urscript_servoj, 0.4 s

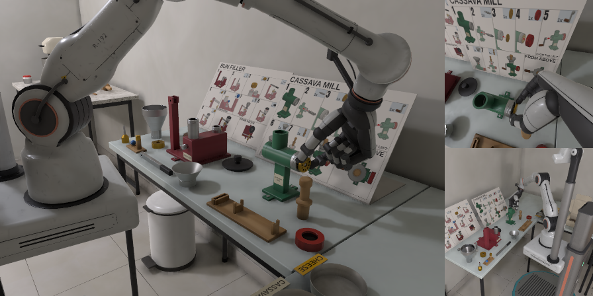R joints 33 38 79 1 87 -59, 583 -192 121, -50 45 -74, 86 13 -50, 17, tips 22 40 177, 21 93 178, 9 64 89, -15 61 80, -31 59 72. Torso joints 479. Base. Camera 18 -755 435, 47 81 -35, 87 -50 0
servoj([0.5710, 0.6636, 1.3745, 0.0163, 1.5263, -1.0323])
rq_move(222)
set_thumb([0.022, 0.040, 0.177])
set_index([0.021, 0.093, 0.178])
set_middle([0.009, 0.064, 0.089])
set_ring([-0.015, 0.061, 0.080])
set_little([-0.031, 0.059, 0.072])
set_torso([0.479])
set_base([0.000, 0.000, 0.0000])

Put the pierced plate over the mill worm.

servoj([0.5705, 0.6668, 1.3723, 0.0197, 1.5364, -1.0527])
rq_move(251)
set_thumb([0.022, 0.052, 0.174])
set_index([0.023, 0.081, 0.175])
set_ring([-0.015, 0.061, 0.079])
set_little([-0.030, 0.059, 0.073])
set_base([0.000, 0.000, 0.0002])
